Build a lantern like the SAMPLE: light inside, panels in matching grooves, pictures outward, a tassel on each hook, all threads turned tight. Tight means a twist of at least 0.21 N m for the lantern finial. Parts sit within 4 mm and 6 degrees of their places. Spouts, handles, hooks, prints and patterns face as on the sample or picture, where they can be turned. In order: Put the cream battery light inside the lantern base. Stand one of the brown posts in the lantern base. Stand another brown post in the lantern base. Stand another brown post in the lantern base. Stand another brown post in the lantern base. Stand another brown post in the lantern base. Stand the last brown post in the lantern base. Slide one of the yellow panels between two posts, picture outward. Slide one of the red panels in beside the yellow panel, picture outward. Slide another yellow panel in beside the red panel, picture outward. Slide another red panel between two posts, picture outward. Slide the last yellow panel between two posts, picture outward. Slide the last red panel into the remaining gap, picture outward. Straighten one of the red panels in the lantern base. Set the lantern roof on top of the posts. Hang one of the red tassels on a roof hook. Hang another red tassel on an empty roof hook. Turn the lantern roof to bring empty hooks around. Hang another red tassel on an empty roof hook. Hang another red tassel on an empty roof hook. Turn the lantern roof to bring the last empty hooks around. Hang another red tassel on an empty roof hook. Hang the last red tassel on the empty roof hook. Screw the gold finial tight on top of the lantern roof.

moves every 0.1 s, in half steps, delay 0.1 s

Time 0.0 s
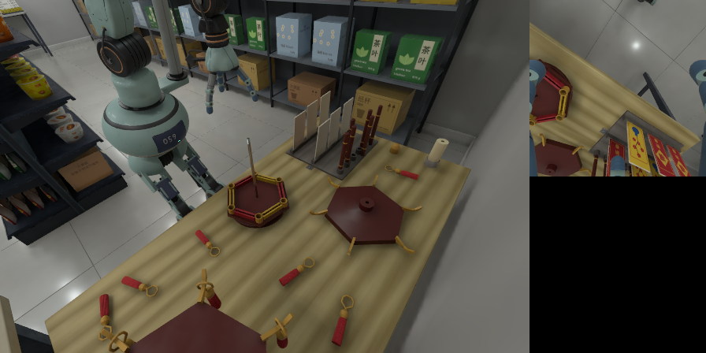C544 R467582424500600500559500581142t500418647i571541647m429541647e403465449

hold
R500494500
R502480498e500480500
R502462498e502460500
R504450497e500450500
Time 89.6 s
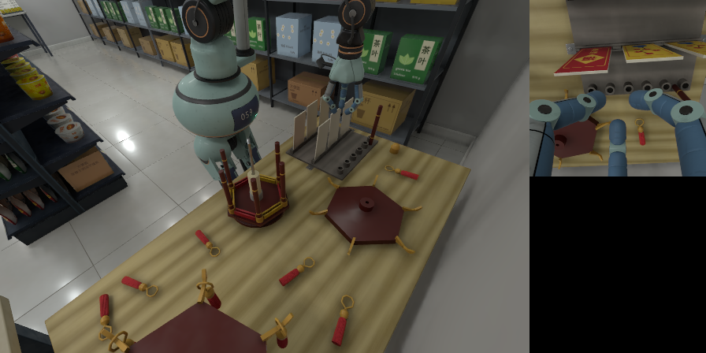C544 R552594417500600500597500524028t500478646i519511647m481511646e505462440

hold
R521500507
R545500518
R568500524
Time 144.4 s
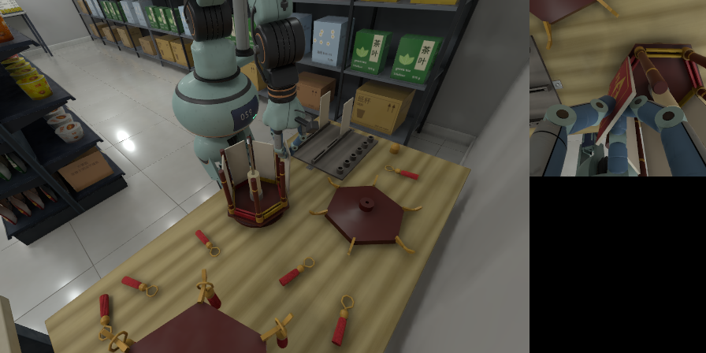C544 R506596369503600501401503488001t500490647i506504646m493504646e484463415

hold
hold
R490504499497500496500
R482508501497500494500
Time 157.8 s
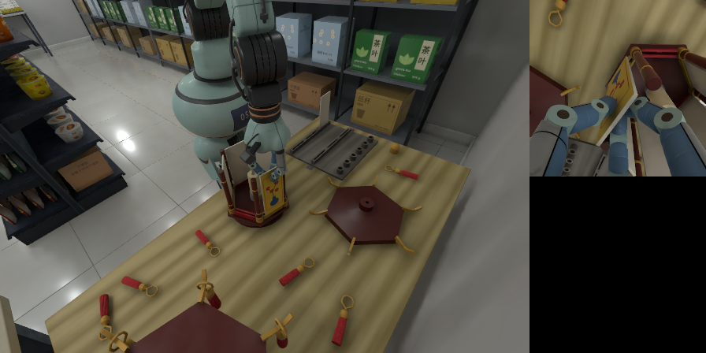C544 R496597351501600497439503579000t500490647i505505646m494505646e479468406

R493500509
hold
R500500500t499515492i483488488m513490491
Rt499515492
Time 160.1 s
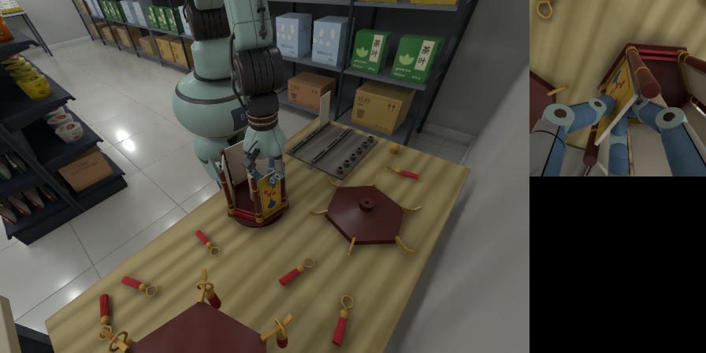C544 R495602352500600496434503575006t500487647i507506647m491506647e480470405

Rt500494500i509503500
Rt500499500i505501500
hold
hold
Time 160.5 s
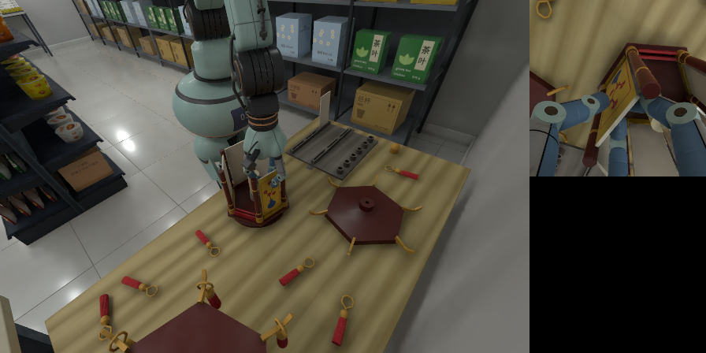C544 R495602352500600496434503575017t500483647i514509647m486509647e480470405

hold
R498500502500504500500
R498500502500506500500
hold
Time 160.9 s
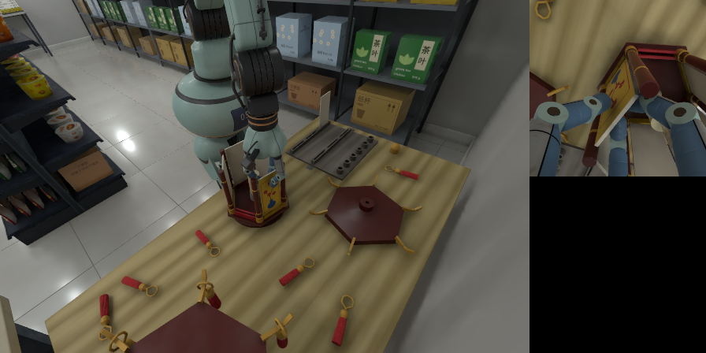C544 R495602353500600496436503577017t500484647i514508647m486509647e480470405

hold
Rt500496500i504502500m496502500
Rt500494500i505503500m495502500
hold
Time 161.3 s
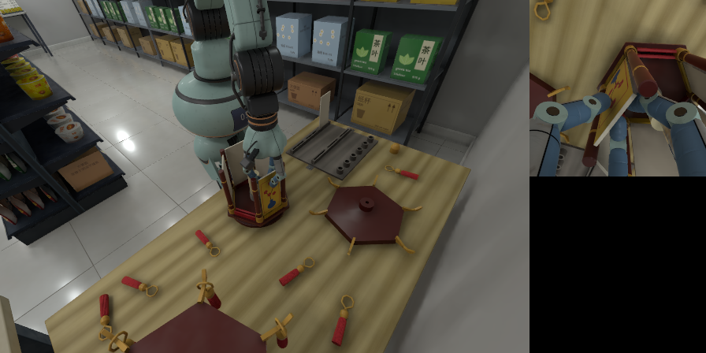C544 R495602353500600496436503577022t500481647i516510647m484510647e480470405

hold
hold
R500498500
R498494500
R498486502
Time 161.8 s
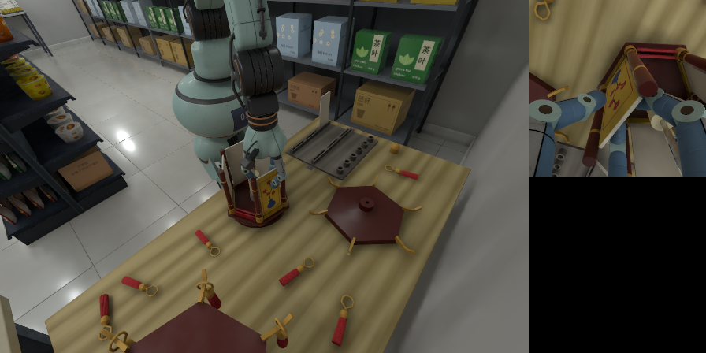C544 R495602353500600496436503577028t500478647i519511647m481511647e480469405

R500478502
R500468500
R500460500
R503458510500494500500
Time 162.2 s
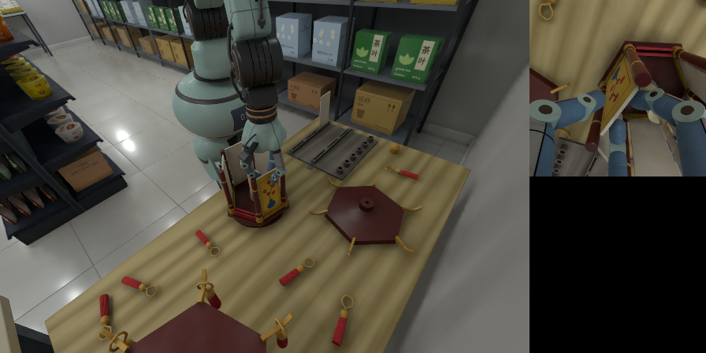C544 R494596353500600496436503577028t500478647i519511647m481511647e479466409

R511460521500482500500
R523468543502462500500
R534474564502444500500
R540478579500432500500
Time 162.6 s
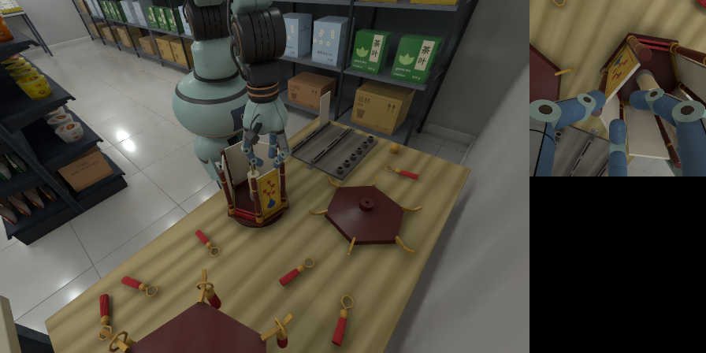C544 R498588360501600497422503562028t500478647i519511647m481511647e479459418

R543480585500426500500
R543484587502422500500
R543490587502422500500
R545498588502422502500
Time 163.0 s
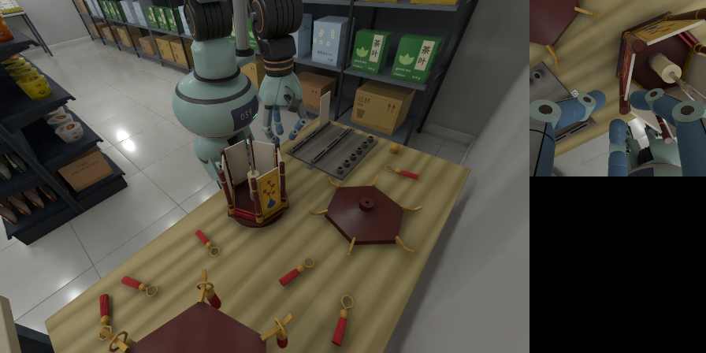C544 R507584378502600497401502511028t500478647i519511647m481511647e480454430

R545504588502424502500
R546508590502424500500
R545510588502424500500
R545514588502424500500
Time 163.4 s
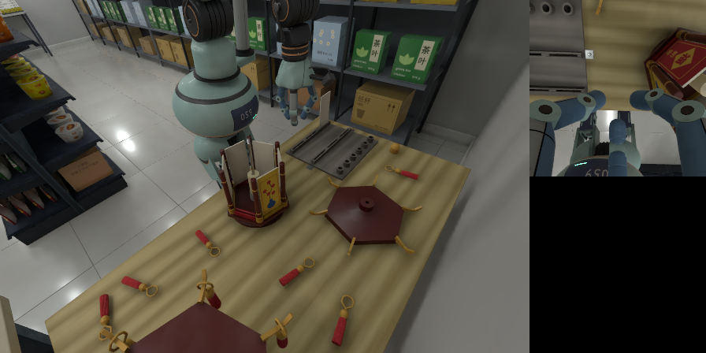C544 R517585398502600499411501454028t500478647i519511647m481511647e484452438

R546516590502424500500
R546514590502424502500
R545514588502424502500
R545514588502424500500
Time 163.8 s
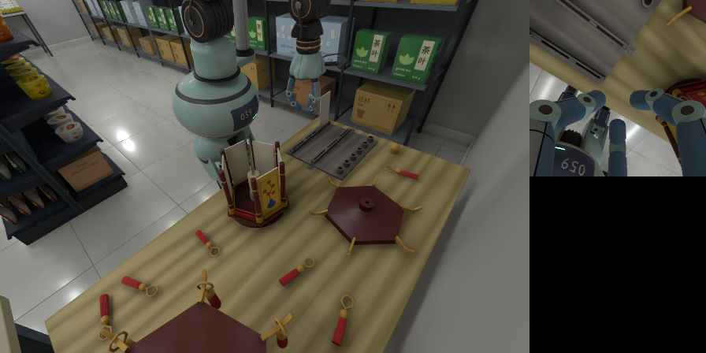C544 R527588418501600500452500413028t500478647i519511647m481511647e489452444

R548514590502424500500
R547514588502424500500
R548514590502424500500
R548514590500422498500
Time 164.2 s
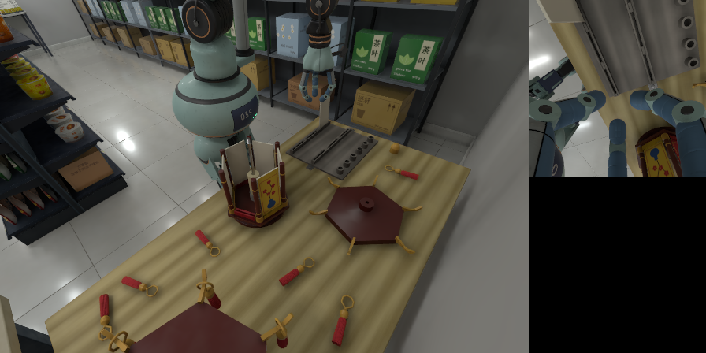C544 R537591437500600500508500400028t500478647i519511647m481511647e497454451

R545514588500424498500
R543514585502430500500
R540512577502436500500
R528514554502454500500
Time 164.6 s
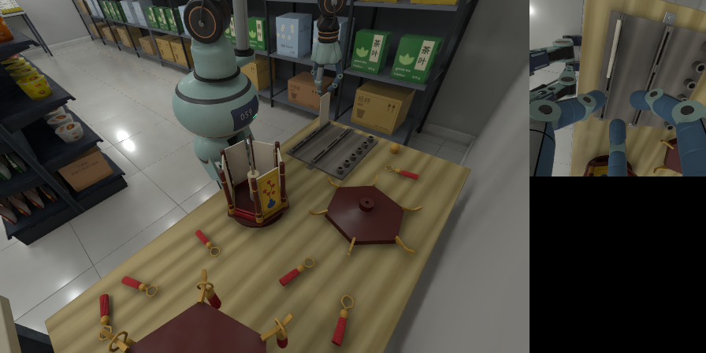C544 R547594456500600500560500420028t500478647i519511647m481511647e504457459

R517516532502472500500
R508510513502488500500
R503504504
R500500500500500498500
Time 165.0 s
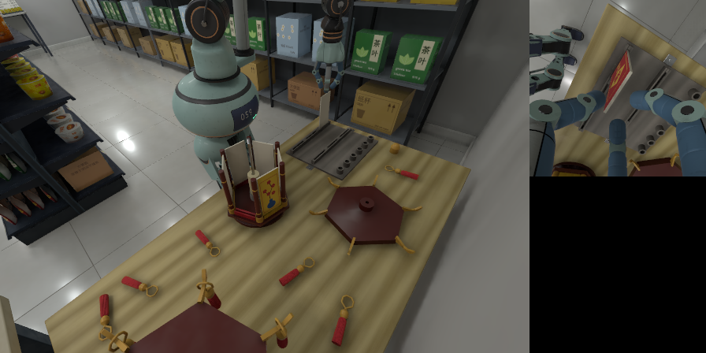C544 R550596463499600500574501433028t500478647i519511647m481511647e507459461

R500500500
hold
R500502500
R502512500
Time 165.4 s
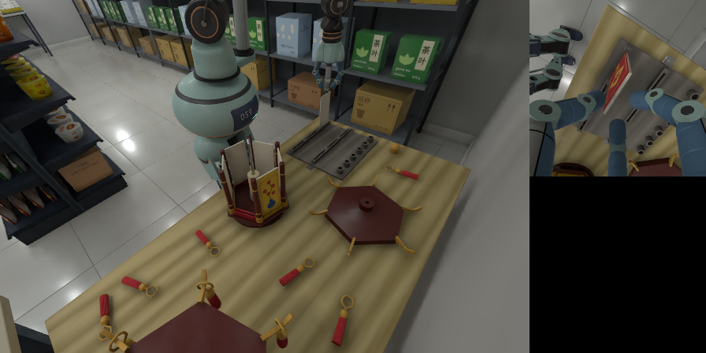C544 R550597463500600500574500433028t500478647i519511647m481511647e507459461

R504524499
R506534497
R504540497
R502540498
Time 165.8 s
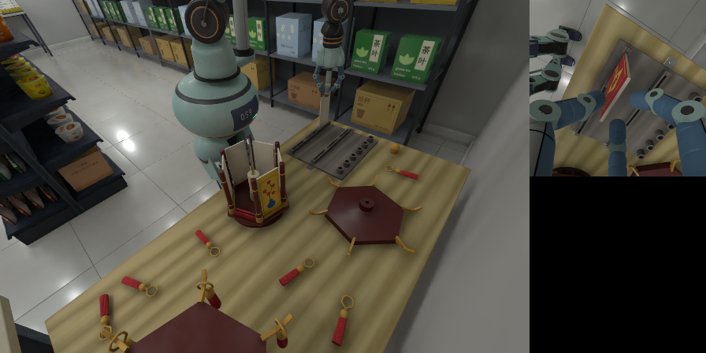C544 R551602462500600500574500432028t500478647i519511647m481511647e513463461

R500534498
R500520500
R500506500
hold
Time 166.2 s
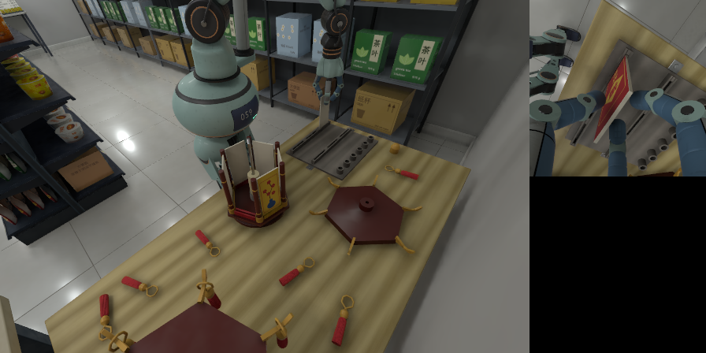C544 R551608462500600500574500432028t500478647i519511647m481511647e516466460

R500500500
Rt500506500i496497500m505497500
R500500500500500502500
Rt500506500i496497500m505497500
Rt500506500i495497500m505497500
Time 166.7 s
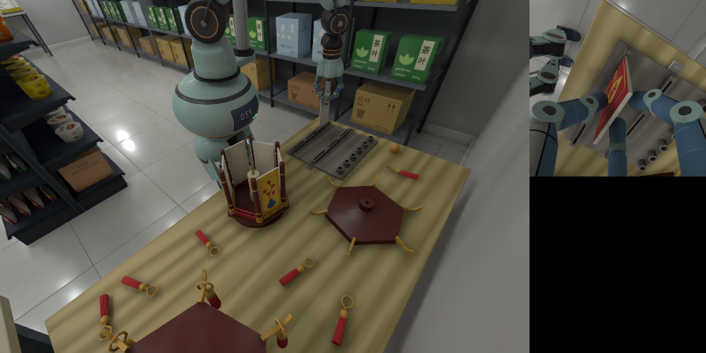C544 R551608462499600500574500432020t500483647i516509647m485509647e517466460

Rt500506500i495497500m505497500
Rt500506500i495497500m505497500
Rt500506500i495497500m506497500
Rt500501499i495497499m502499499
